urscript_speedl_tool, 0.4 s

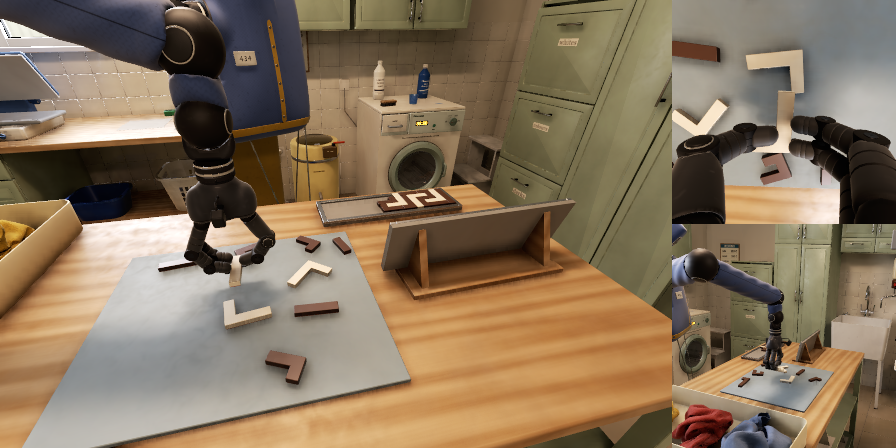R -193 365 460, 0 100 -1, -98 0 -19, 12, tips 0 -18 158, 15 17 160, -15 17 160. Camera 430, -1 52 86, 100 1 0

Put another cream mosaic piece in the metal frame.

speedl(in_tool([-0.171, -0.230, -0.009, 0.00, 0.00, -0.02]), a=5)
rq_move(255)
set_thumb([0.000, 0.000, 0.000])
set_index([0.000, 0.000, 0.000])
set_middle([0.000, 0.000, 0.000])
